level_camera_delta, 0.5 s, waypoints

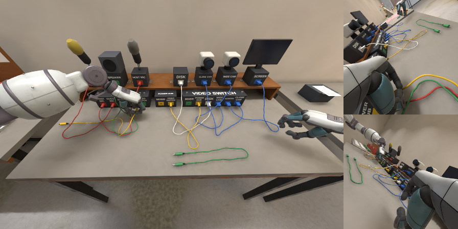R 503 414 318, -40 87 30, -69 -50 52, 10, tips 24 37 134, 26 80 135, 9 54 93. L -198 442 452, 0 100 4, -98 1 -18, 0, tips 24 -47 133, 28 -67 136, 9 -55 84. Base. Head 0 45. Camera 480, 0 71 71, 100 0 0

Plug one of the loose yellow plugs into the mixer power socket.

R500500500500500500499t500500500i500500500m500500500 L458507526501500501500t501496499i501504498m500500498 B500500500
